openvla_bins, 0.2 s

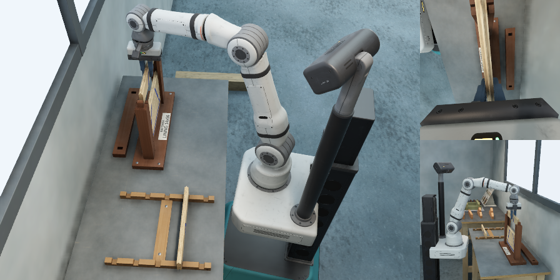R -224 -242 1430, -1 65 76, -100 -5 2, 13. Base. Camera 1242, 1 -65 -76

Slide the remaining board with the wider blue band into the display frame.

128 139 141 128 128 128 3 128 128 128
